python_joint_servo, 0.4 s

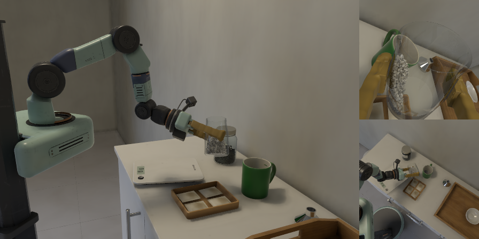R joints 42 56 116 -139 66 -39, 285 -380 163, 15 -94 -31, -79 -31 53, 67. Torso joints 793. Camera -474 -594 439, 88 38 -27, 40 -92 1
arm.servo_j([0.726, 0.985, 2.022, -2.425, 1.151, -0.684])
arm.gripper.move(0.067)
torso.move(0.793)

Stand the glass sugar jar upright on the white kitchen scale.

arm.servo_j([0.530, 0.979, 2.160, -2.317, 1.204, -0.296])
arm.gripper.move(0.059)
